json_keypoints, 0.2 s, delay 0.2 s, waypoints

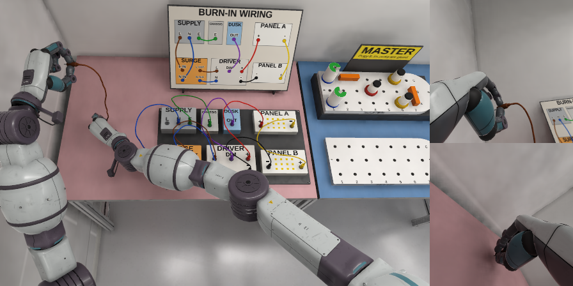R 888 372 29, 66 0 -76, 62 57 54, 0, tips 22 47 153, 33 64 154, 9 70 154. L 864 371 441, 55 -52 -65, -78 -4 -63, 0, tips 25 -45 133, 29 -70 136, 9 -56 78. Base. Camera 216 198 1201, 38 -18 -91, -28 -96 7
{"right": {"points": [809.0, 372.4, 119.6, 881.4, 366.5, 23.6, 893.8, 377.9, 34.4], "thumb": [22.3, 47.1, 152.7], "index": [33.3, 64.1, 154.1], "middle": [8.6, 69.6, 154.2]}, "left": {"points": [797.2, 433.4, 519.0, 855.8, 370.8, 434.5, 871.3, 371.5, 447.1], "thumb": [24.7, -45.3, 132.7], "index": [28.5, -69.6, 135.5], "middle": [8.7, -56.2, 78.4]}, "base": [0.0, 0.0, 0.000]}

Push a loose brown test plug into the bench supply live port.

{"right": {"points": [821.5, 376.5, 168.5, 881.6, 366.0, 64.7, 895.5, 377.3, 73.6], "thumb": [22.1, 54.3, 150.6], "index": [32.7, 61.9, 153.3], "middle": [8.6, 63.6, 152.2]}, "left": {"thumb": [25.9, -58.1, 126.5], "index": [30.0, -56.6, 127.9], "middle": [8.7, -56.2, 78.3]}, "base": [0.4, 0.2, 0.001]}
